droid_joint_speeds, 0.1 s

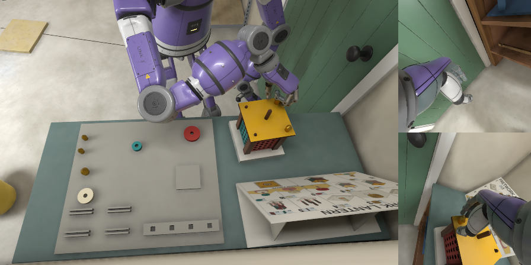R joints 86 13 -72 121 34 -90 54, 410 120 996, 9 5 -100, 79 61 10, 33, tips 15 19 125, 24 67 126, 6 67 126, -10 40 66. L joints 31 35 -96 62 -17 -55 158, 168 302 471, -5 -6 -100, -64 -77 8, 40, tips 15 -19 124, 21 -74 125, 4 -74 125, -12 -75 122. Torso joints 449. Base. Camera 682 -299 1572, -41 22 -89, 43 90 2

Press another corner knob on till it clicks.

[-0.01, 0.02, 0.03, 0.04, 0.00, 0.02, 0.01, 0.72, 0.000, 0.017, 0.001, 0.000, 0.000, 0.000, 0.000, 0.000, 0.000, 0.000, 0.000, 0.000, 0.00, 0.00, 0.00, 0.00, 0.00, 0.00, 0.00, 0.58, 0.000, 0.000, 0.000, 0.000, 0.000, 0.000, 0.000, 0.000, 0.000, 0.000, 0.000, 0.000, 0.000, 0.000, 0.000, 0.00]
